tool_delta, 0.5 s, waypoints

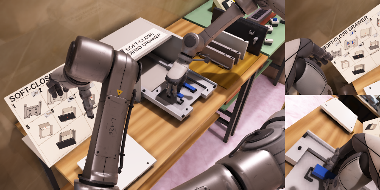R 147 906 909, 0 100 0, -67 0 -74, 13, tips 16 34 134, 26 62 135, 7 63 135, -11 47 60. L -174 548 521, 0 100 0, 74 0 -67, 104, tips 9 10 133, 25 -112 135, 7 -113 135, -11 -113 131. Base. Camera 976, 0 71 70, 100 0 0

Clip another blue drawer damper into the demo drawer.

R500500514500500500487t501518494i498491497m499490496r500500500 L499500500500500500500
